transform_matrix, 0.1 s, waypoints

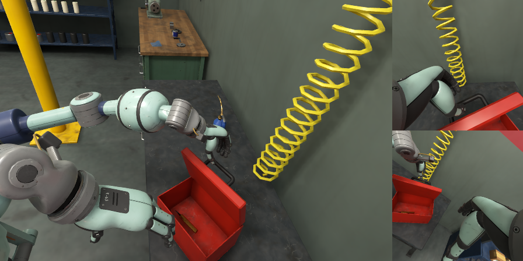R 525 -192 1404, 0 0 -100, 100 0 0, 96, tips 15 -12 123, 21 106 124, 4 106 125, -13 107 122. L 779 80 1276, 21 -18 -96, -87 -48 -10, 31, tips 15 -24 124, 20 -70 125, 4 -69 126, -13 -70 122. Camera 554 -398 1808, 21 74 -64, 98 -19 10
right matrix: 0.001 1.000 0.000 0.525 1.000 -0.001 -0.002 -0.192 -0.002 0.000 -1.000 1.404; gripper: 0.096; thumb: 0.015 -0.012 0.123; index: 0.021 0.106 0.124; middle: 0.004 0.106 0.125; ring: -0.013 0.107 0.122
left matrix: 0.444 -0.871 0.211 0.779 -0.858 -0.481 -0.179 0.080 0.257 -0.101 -0.961 1.276; gripper: 0.031; thumb: 0.015 -0.024 0.124; index: 0.020 -0.070 0.125; middle: 0.004 -0.069 0.126; ring: -0.013 -0.070 0.122

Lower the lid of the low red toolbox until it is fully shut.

right matrix: 0.001 1.000 0.000 0.524 1.000 -0.001 -0.001 -0.192 -0.001 0.000 -1.000 1.403
left matrix: 0.449 -0.872 0.196 0.798 -0.864 -0.480 -0.152 0.089 0.227 -0.101 -0.969 1.225; thumb: 0.015 -0.023 0.124; ring: -0.013 -0.069 0.122
